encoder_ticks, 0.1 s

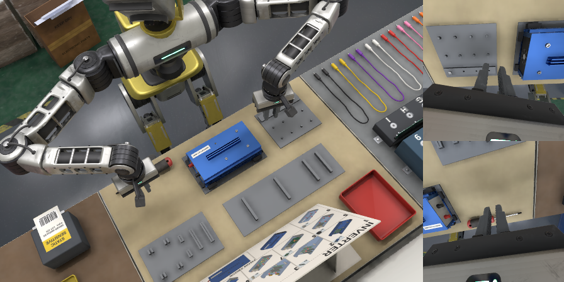R joints 91 64 -84 122 -86 96 -125, 368 -250 120, 0 0 -100, 5 -100 0, 11. L joints 106 58 -106 130 -85 83 -122, 333 200 95, 0 -1 -100, -22 -98 1, 20. Torso joints 341. Base. Camera 835 -209 1155, -43 17 -89, 48 87 -7
3080,2778,1096,3431,1069,3136,624,11,3253,2708,846,3526,1084,2988,658,20,341,0,0,2048

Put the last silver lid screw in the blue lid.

3080,2778,1096,3430,1069,3137,624,11,3263,2835,839,3570,1070,3022,678,20,341,0,0,2048
